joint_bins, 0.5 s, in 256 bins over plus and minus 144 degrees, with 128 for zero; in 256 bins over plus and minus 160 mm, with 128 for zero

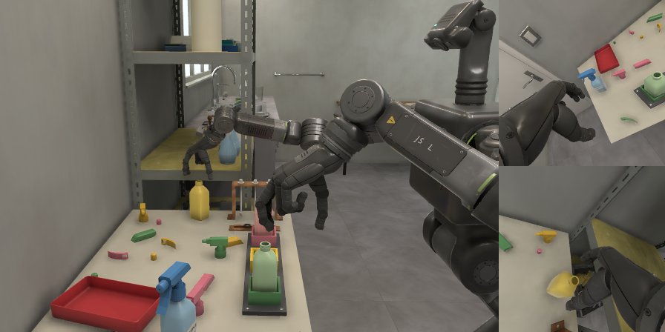R joints 76 29 -48 45 33 -73 39, 702 -393 163, 0 0 -100, 85 -52 0, 90, tips 15 -6 125, 24 99 125, 6 99 125, -10 40 66, -22 39 60. L joints 76 74 -48 121 74 -88 43, 429 328 292, 0 0 -100, -100 0 0, 68, tips 15 -5 124, 24 -88 125, 6 -89 125, -10 -40 66, -22 -39 59. Torso joints 296. Base. Camera 488 976 564, 3 -96 -26, -100 -3 0

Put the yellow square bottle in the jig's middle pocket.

124 127 128 126 127 133 128 152 128 141 128 128 113 128 128 113 128 128 128 128 128 128 128 128 128 128 128 128 128 128 181 128 128 128 128 128 128 128 128 128 128 128 128 128 128 128 128 128 128 128
